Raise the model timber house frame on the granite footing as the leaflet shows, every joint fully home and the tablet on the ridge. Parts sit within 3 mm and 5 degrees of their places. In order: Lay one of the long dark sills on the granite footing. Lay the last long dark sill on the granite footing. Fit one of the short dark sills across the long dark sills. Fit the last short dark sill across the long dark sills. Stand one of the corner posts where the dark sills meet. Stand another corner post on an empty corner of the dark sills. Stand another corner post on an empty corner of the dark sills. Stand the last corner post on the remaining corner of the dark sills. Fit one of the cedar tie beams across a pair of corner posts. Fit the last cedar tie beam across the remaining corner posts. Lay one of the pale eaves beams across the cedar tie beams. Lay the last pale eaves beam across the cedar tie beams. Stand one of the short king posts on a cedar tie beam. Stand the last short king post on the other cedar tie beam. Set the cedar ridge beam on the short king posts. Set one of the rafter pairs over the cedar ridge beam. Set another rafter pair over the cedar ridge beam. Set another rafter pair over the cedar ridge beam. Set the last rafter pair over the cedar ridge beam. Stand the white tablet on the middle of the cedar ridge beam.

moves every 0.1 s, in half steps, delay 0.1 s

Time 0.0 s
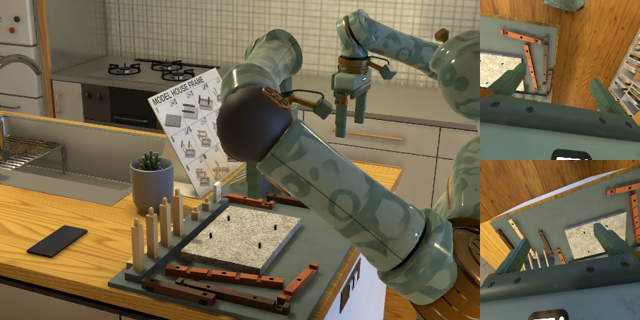C520 R560607607500600500452500412110e628579611 L511603514500600500452500412110e503553443

hold
R501494498 L501494498
R503478499e506470494 L503480499e514470496
R503460497e510448491 L503462499e521448495
R503446497e508436488 L505446498e523438495
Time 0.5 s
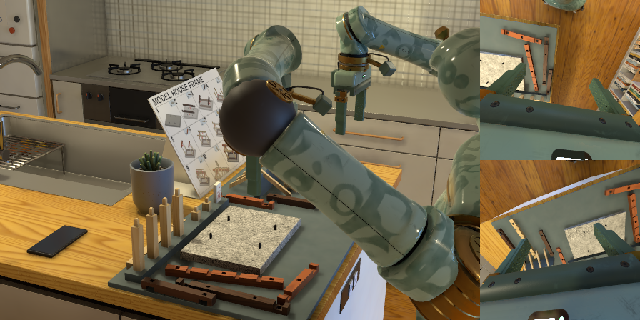C520 R559604608500600500452500412110e628576610 L511600514500600500452500412110e504551443

R503450497e506440489 L503448497e518446498
R500454500e505444491 L500452500e515450499
R499458502e505450493 L497458501e511454500
R499460502e505450493 L497460501e509456499
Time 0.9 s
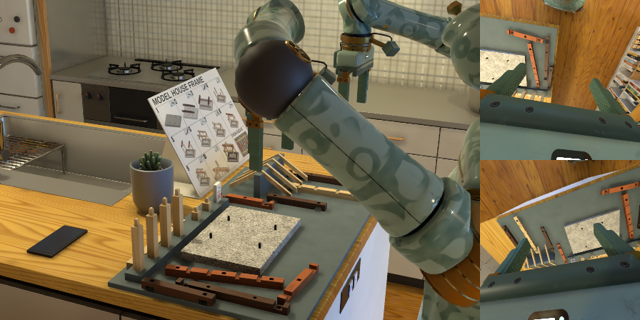C520 R560594607500600500452500412110e629563608 L511589514500600500452500412110e508539442

R500470500e504454495 L500470500e504462499
R498484499e503472497 Le502478501
R498496499
hold
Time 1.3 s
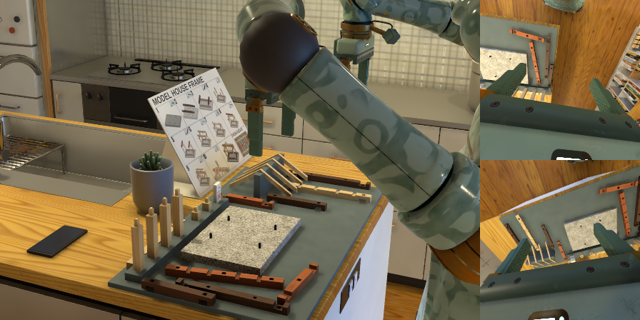C520 R560589607500600500452500412110e630554607 L511585514500600500452500412110e509531442

hold
hold
hold
B500498505
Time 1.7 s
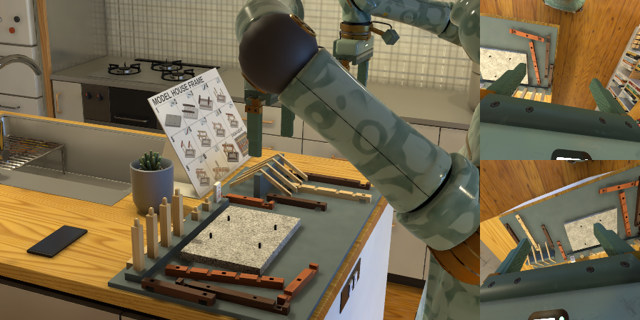C520 R560589607500600500452500412110e630554607 L511585514500600500452500412110e509532442

B501495514
B502491525
B503487536
B503483546
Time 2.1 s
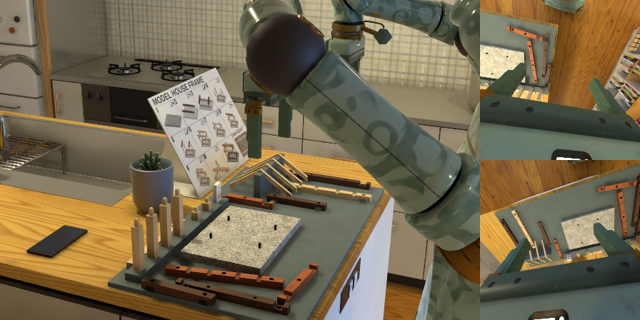C520 R554589607500600500456500410110e625554610 L510585512500600500457500410110e511532440

B504480556
B505477563
B506475570
B507473575
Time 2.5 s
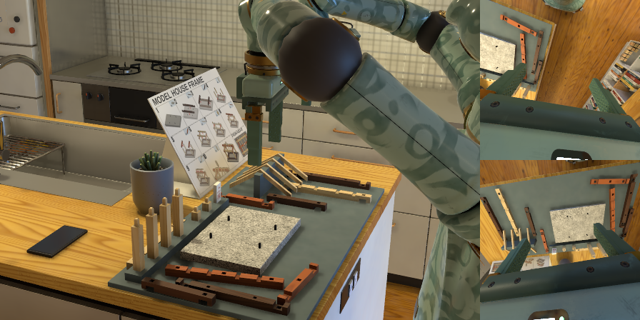C520 R535589605500600500472500404110e606554619 L508585503500600500473500404110e520532434

B507472579
B507471581
B507471581
B507470581
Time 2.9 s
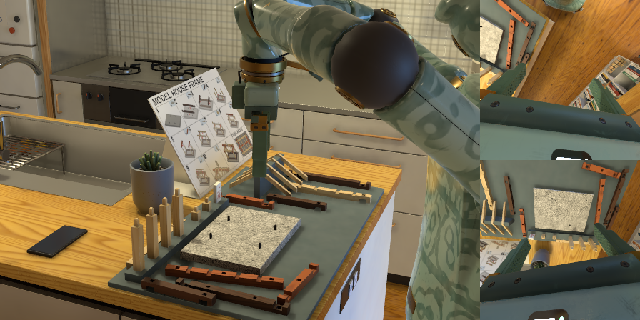C520 R509589597500600500495500400110e577554627 L506585492500600500496500400110e534532427

B507472578
B507473574
B506475569
B505478561
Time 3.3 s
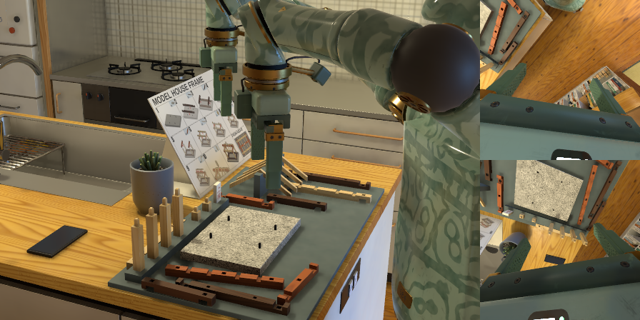C520 R487589584500600500517500402110e545554628 L508585481500600500518500402110e550532424

B504481553
B503484544
B502488534
B502492523
